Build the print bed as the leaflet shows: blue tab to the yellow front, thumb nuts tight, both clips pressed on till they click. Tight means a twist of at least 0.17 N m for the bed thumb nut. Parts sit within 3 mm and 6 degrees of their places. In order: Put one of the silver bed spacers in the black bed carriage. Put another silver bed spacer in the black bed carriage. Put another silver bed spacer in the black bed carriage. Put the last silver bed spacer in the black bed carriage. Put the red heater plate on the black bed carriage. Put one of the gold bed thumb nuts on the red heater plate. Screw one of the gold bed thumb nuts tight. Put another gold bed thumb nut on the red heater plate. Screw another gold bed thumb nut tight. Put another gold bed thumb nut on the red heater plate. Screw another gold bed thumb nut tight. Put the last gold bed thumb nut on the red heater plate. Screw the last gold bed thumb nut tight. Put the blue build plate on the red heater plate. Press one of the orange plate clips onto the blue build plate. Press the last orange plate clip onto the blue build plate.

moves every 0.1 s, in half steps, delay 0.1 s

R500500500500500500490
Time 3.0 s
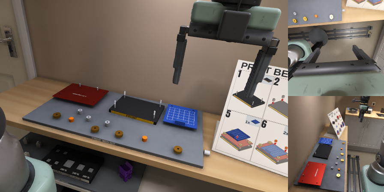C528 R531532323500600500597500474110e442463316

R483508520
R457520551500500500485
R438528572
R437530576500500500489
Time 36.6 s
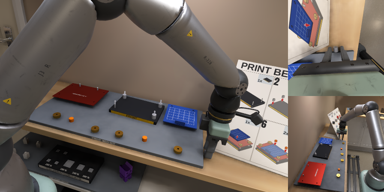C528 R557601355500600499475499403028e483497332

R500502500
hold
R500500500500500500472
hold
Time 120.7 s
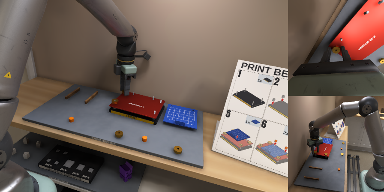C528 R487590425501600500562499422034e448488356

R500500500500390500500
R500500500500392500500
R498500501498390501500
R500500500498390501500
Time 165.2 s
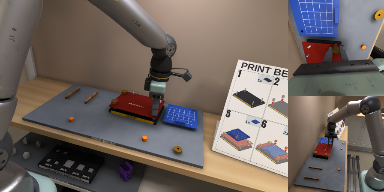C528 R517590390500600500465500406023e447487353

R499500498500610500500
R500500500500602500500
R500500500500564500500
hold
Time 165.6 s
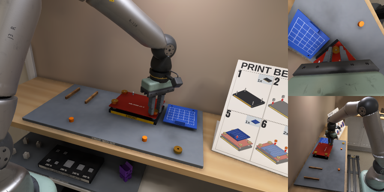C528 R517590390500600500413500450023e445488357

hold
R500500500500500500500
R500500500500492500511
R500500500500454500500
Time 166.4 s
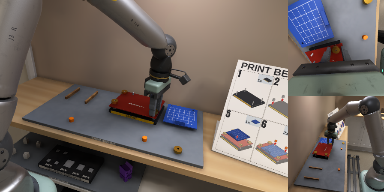C528 R517590390500600500471500404034e448487353

R500500500500390500500
R500500500500390500500
R500500500500392500500
R500500500498392501500
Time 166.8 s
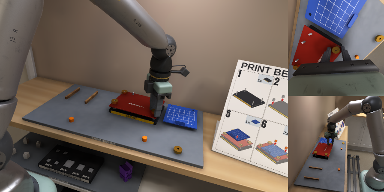C528 R517590390500600500551500414034e451486349

R500500500498390501500
R500500500500390500500
R499500498500390500500
R500500500500390500500
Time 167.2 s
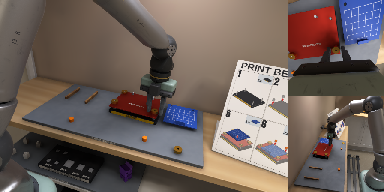C528 R517590390500600500598500481034e453486346

R500500500500392500500
R502498499500392500500
R500498500500390500500
R500500500500390500500
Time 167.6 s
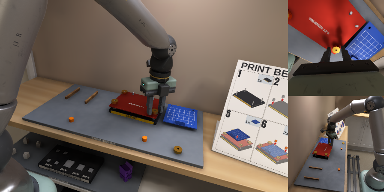C528 R517590390500600500580500560034e455485342

R500500500500390500500
R500500500500392500500
R500500500501392502500
R500500500500390500500
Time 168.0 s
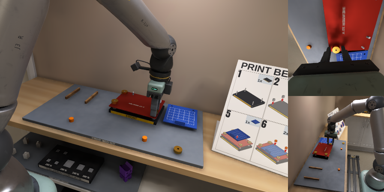C528 R517590390500600500509500600034e458485339

R500500500500406500478
R500500500500482500500
R500502500500566500500
R500502500500604500500
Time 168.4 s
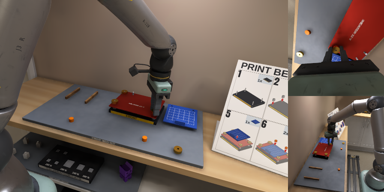C528 R517590390500600500494500600024e458485339

R500502500500612500500
R502502499500612500500
R502502499500610500500
R502502499500610500500
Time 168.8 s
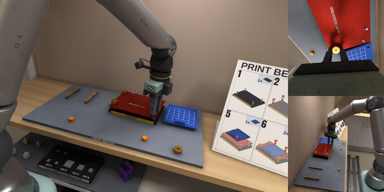C528 R517590390500600500570500571023e456485342

R502502499500610500500
R500502497500610500500
R500502497500610500500
R500502497500610500500
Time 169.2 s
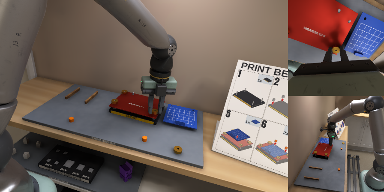C528 R517590390500600500600500495023e454485345

R500502497500610500500
R499502498498610501500
R499502498498610501500e486504523
R499502498498610501500
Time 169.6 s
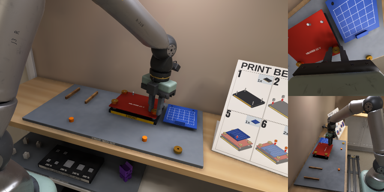C528 R517590390500600500563500423023e451486348

R499502498500610500500
R499502498500610500500
R499502498498610501500
R499502498498608501500
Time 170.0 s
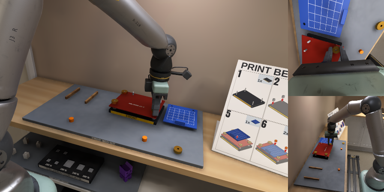C528 R517590390500600500484500401023e448487352

R499502498500608500500
R499502498500610500500
R500502500500602500500
R500502500500564500500
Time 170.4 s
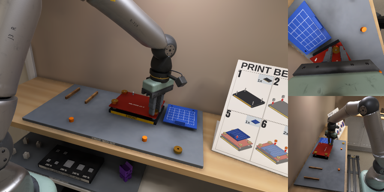C528 R517590390500600500418500443023e445488356

hold
hold
R500500500500500500500
hold
R500502500500492500510
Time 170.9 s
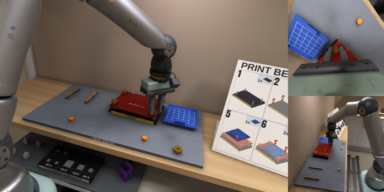C528 R517590390500600500413500452023e445488357

R500502500500454500500
R500500500500412500500
R500498500500394500500
R500498500500390500500
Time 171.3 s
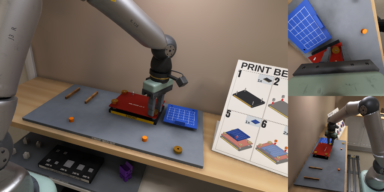C528 R517590390500600500451500413033e447487354

R500500500500390500500
R500500500500390500500
R500500500500390500500
R500500500500392500500
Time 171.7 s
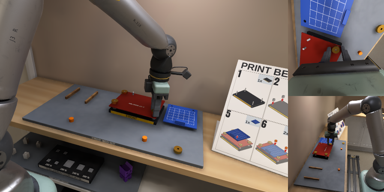C528 R517590390500600500533500406033e450486350

R500500500500392500500
R500500500500390500500
R500500500500390500500
R500500500500390500500
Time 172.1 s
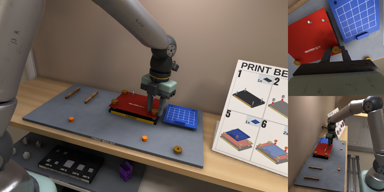C528 R517590390500600500592500461033e453486346

R500500500500390500500
R500500500500390500500
R500500500500390500500
R500500500500392500500
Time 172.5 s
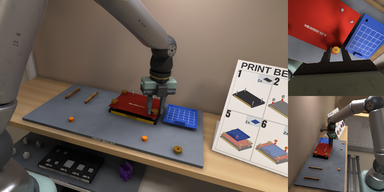C528 R517590390500600500591500542033e455485343

R500500500500392500500
R500500500500390500500
R500500500500390500500
R500500500500390500500
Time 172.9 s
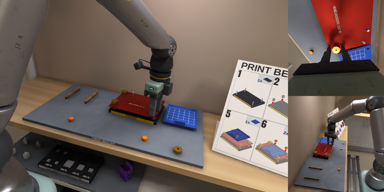C528 R517590390500600500530500596033e457485340

R500500500500390500500
R500500500500398500500
R500500500500438500500
R500500500500478500500
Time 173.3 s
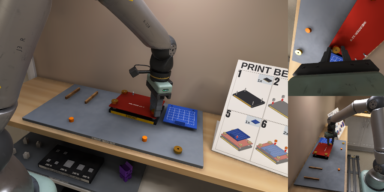C528 R517590390500600500462500593033e459485338

hold
R500500500
R500500500500510500478
R500500500500548500500
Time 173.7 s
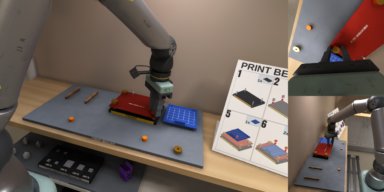C528 R517590390500600500463500593024e459485338

R500500500500588500500
R500500500500606500500
R500500500500610500500
R500500500500610500500
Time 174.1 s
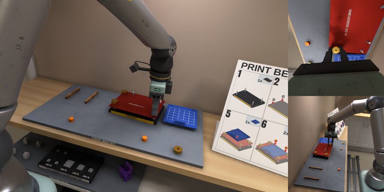C528 R517590390500600500535500594023e457485341

R502500499500610500500
R502500499500610500500
R502500499500610500500
R500500500499610498500
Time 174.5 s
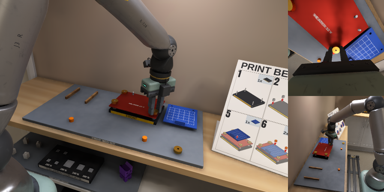C528 R517590390500600500593500536023e455485343

R499500498499608498500
R500500500500610500500
R500500500500610500500
R500500500500610500500e485502519
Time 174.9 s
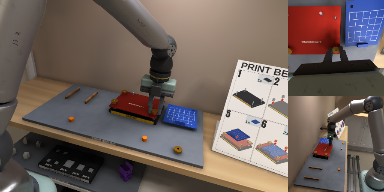C528 R517590390500600500589500455022e453486346

R500500500500606500500
R500500500500580500500
R500500500500484500500
R500500500500456500500
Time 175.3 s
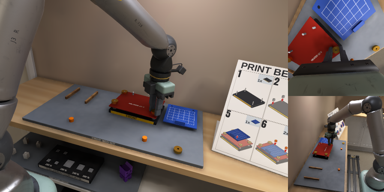C528 R517590390500600500564500424022e451486348

hold
hold
hold
R500500500500516500500
R500500500500534500500
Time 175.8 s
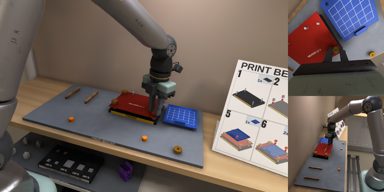C528 R517590390500600500569500427022e451486348

R500500500500528500500
hold
hold
R500500500500526500500
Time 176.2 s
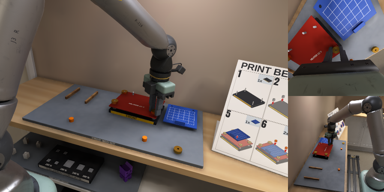C528 R517590390500600500558500419022e451486349

R500500500500546500500
R500500500500534500500
R500500500500514500500
hold
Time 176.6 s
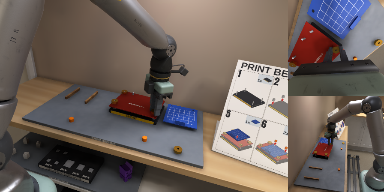C528 R517590390500600500541500409022e450486350

hold
R500500500500528500500
R500500500500546500500
R500500500500534500500
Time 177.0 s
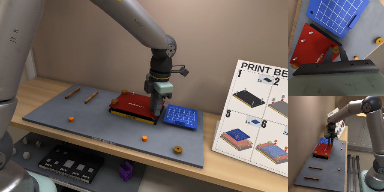C528 R517590390500600500529500404023e450486350

hold
hold
R500500500500526500500
R500500500500546500500
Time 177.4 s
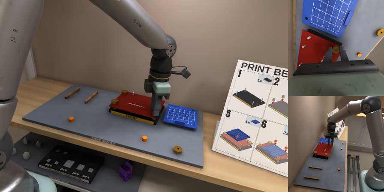C528 R517590390500600500517500402024e449486351

R500500500500532500500
R500500500500512500500
hold
hold
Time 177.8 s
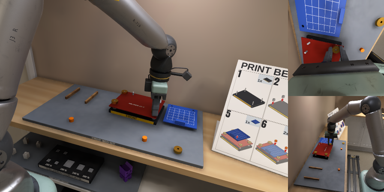C528 R517590390500600500498500400023e449486351

R500500500500524500500
R500500500500542500500
R500500500500530500500
R500500500500510500500
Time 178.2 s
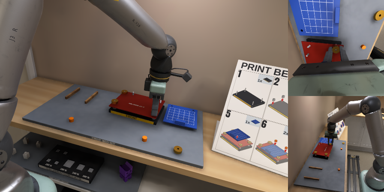C528 R517590390500600500479500402023e448487352

hold
hold
R502500499500546500500
R502500499500592500500
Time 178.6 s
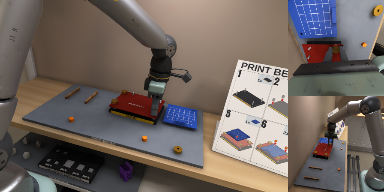C528 R517590390500600500473500404022e448487353

R500500500500500500500
hold
hold
hold
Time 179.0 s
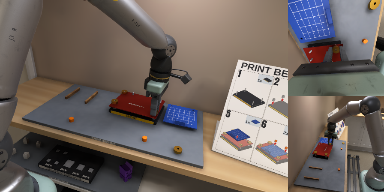C528 R517590390500600500465500406022e448487353

hold
R500500500500504500500
R500500500500520500500
R500500500500536500500
R500500500500528500500
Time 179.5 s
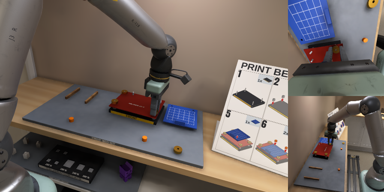C528 R517590390500600500454500411023e447487353

R500500500500512500500
hold
hold
R500500500500526500500
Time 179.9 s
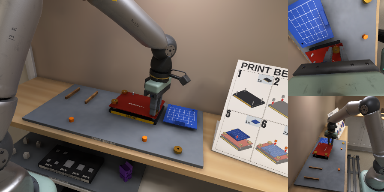C528 R517590390500600500450500413023e447487354

R500500500500546500500
R500500500500534500500
hold
R500500500500504500500
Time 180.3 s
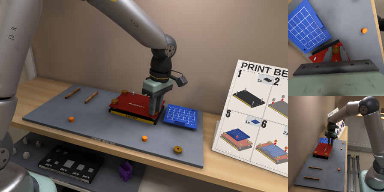C528 R517590390500600500433500426024e446487355

hold
hold
R500500500500524500500
R500500500500544500500
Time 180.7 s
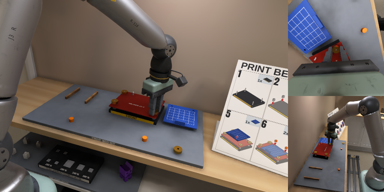C528 R517590390500600500427500431024e446487355

R500500500500532500500
hold
hold
R500500500500454500511
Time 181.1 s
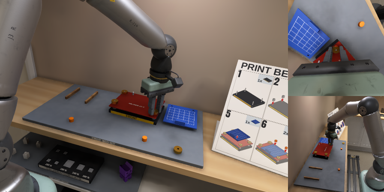C528 R517590390500600500418500442023e446488356

R500500500500408500500
R500500500500390500500
R500500500500390500500
R500500500500390500500
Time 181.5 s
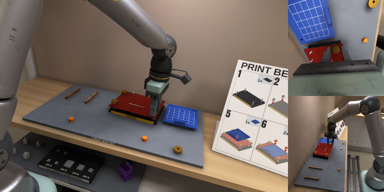C528 R517590390500600500481500402034e449487352

R500500500500402500466
R500500500500462500500
R500500500500526500500
R500500500500554500500
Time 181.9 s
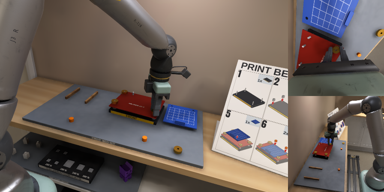C528 R517590390500600500512500401024e450486350

R500500500500556500500
R500500500500536500500
R500500500500514500500
hold
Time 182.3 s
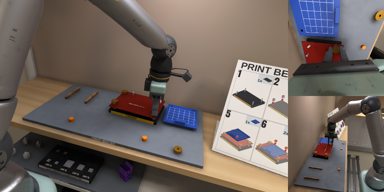C528 R517590390500600500485500401023e449487352

hold
R500500500500534500500
R500500500500568500500
R500500500500578500500
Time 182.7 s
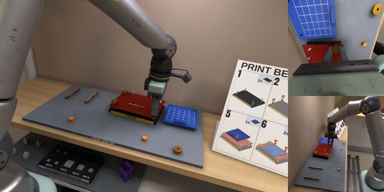C528 R517590390500600500462500408023e448487353

R500500500500494500500
hold
hold
hold
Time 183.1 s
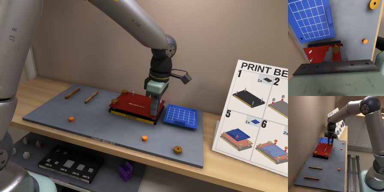C528 R517590390500600500464500407022e448487352

hold
R500500500500520500500
R500500500500536500500
R500500500500528500500
R500500500500512500500
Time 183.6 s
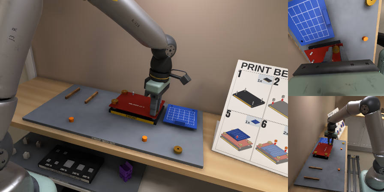C528 R517590390500600500451500413023e448487353

hold
hold
R500500500500526500500
R500500500500546500500
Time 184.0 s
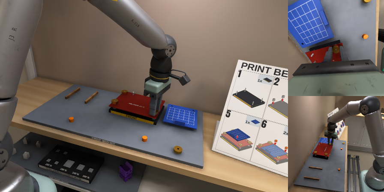C528 R517590390500600500447500415023e447487354

R500500500500534500500
hold
hold
R500500500500502500510
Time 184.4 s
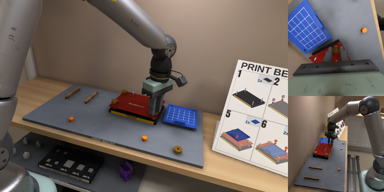C528 R517590390500600500432500426024e447487354

hold
hold
hold
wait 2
R507478486500474500500
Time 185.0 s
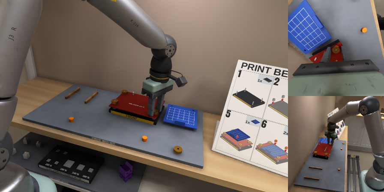C528 R517590390500600500432500427034e447487354

R513458470500448500503
R525468444500442500500
R536492423500442500500
R542504411500444500500
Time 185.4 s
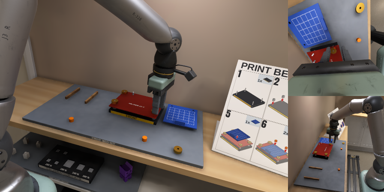C528 R521584381500600500462500408037e449484346

R542506411500446500504
R537506417499450498500
R533504429499456498500
R527502442498464501500
